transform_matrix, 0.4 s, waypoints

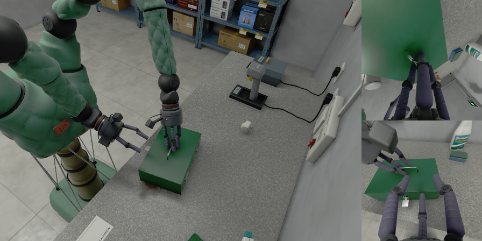R 499 48 141, 91 20 -37, 37 -81 46, 57. L 585 135 106, 34 -38 -86, 94 21 28, 30. Camera 872 -306 831, -34 58 -74, 84 54 3
right matrix: 0.209 0.370 0.906 0.499 0.558 -0.806 0.200 0.048 0.803 0.463 -0.374 0.141; gripper: 0.057
left matrix: -0.080 0.937 0.340 0.585 0.900 0.215 -0.379 0.135 -0.428 0.276 -0.860 0.106; gripper: 0.030

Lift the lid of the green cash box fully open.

right matrix: 0.208 0.370 0.906 0.499 0.558 -0.806 0.200 0.048 0.803 0.463 -0.374 0.141
left matrix: -0.080 0.937 0.341 0.585 0.900 0.215 -0.379 0.135 -0.428 0.276 -0.860 0.105; gripper: 0.000
